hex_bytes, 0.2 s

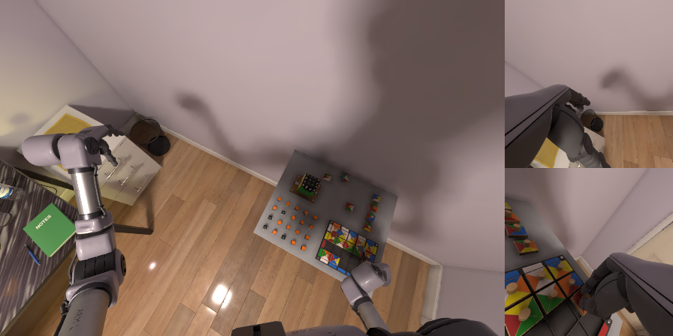R 487 904 -90, 2 100 3, 100 -2 -9, 4, tips 15 35 124, 21 54 126, 5 54 125, -12 42 56, -28 39 51. L -481 608 313, 0 100 0, 14 0 -99, 96, tips 15 12 123, 26 -105 124, 5 -106 125, -16 -106 122, -40 -102 103. Base. Camera 946, 0 93 36, 100 0 0

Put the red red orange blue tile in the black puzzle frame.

8008008197FE80181EFFF800800800800800800800800800800800800800800800800800800800800800000800800800800800800800800800800800800800800800800800800
